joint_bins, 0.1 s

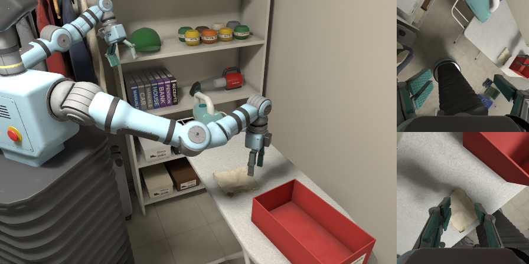R joints 33 59 57 48 -102 64, 343 -596 986, 0 0 -100, -100 5 0, 52. L joints 100 -13 17 25 -114 15, 520 17 1235, -8 -34 -94, -12 -93 35, 120. Torso joints 428. Camera -481 -766 1624, 78 36 -52, 40 -92 -3

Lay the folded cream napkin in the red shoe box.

137 125 121 120 127 138 111 128 128 128 128 128 128 255 128
